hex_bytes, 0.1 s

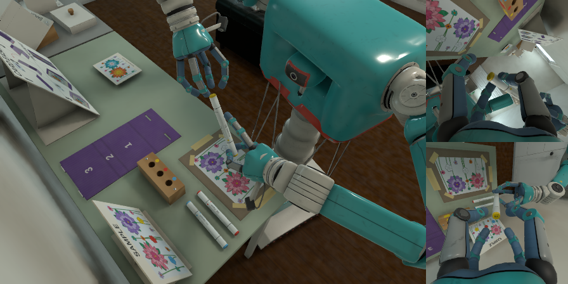R 1 412 452, 36 82 -45, -18 -41 -89, 44, tips 0 -29 123, 29 0 123, 0 29 123, -29 0 123. L 64 543 381, -56 45 70, -78 1 -63, 9, tips 0 11 122, 54 0 127, 0 -11 122, -98 0 107. Base. Camera 740, 2 80 60, 100 -3 0

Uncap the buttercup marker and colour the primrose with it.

7FC7FB8A97FC7FA80CA61800800800800800800800800800800800800800800800800800800FFF800800800800800800800800800800800800800800800
